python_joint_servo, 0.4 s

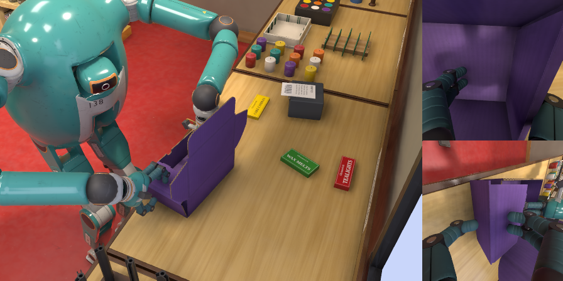R joints 68 72 -65 102 122 -47 -67, 467 -139 64, 2 72 -69, -5 69 72, 45, tips 0 -31 130, 12 31 130, -12 30 131. L joints 87 40 -74 93 78 -82 -19, 487 56 18, 4 -3 -100, 1 100 -3, 90, tips 0 54 145, 12 -53 147, -12 -53 147. Torso joints 457. Base. Camera 1012 -659 933, -43 59 -68, 82 58 -1
right.servo_j([1.183, 1.252, -1.130, 1.783, 2.128, -0.826, -1.166])
right.gripper.move(0.045)
right.move_thumb(0.000, -0.031, 0.130)
right.move_index(0.012, 0.031, 0.130)
right.move_middle(-0.012, 0.030, 0.131)
left.servo_j([1.517, 0.693, -1.288, 1.615, 1.367, -1.426, -0.335])
left.gripper.move(0.090)
left.move_thumb(0.000, 0.054, 0.145)
left.move_index(0.012, -0.053, 0.147)
left.move_middle(-0.012, -0.053, 0.147)
torso.move(0.457)
base.move(0.000, 0.000, 0.000)

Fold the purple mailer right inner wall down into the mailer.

right.servo_j([1.352, 1.216, -1.261, 1.836, 1.937, -0.836, -0.900])
right.gripper.move(0.044)
right.move_thumb(0.000, -0.032, 0.130)
right.move_index(0.012, 0.030, 0.131)
left.servo_j([1.514, 0.672, -1.313, 1.595, 1.348, -1.437, -0.330])
left.gripper.move(0.075)
left.move_thumb(0.000, 0.054, 0.146)
left.move_index(0.012, -0.045, 0.148)
torso.move(0.458)
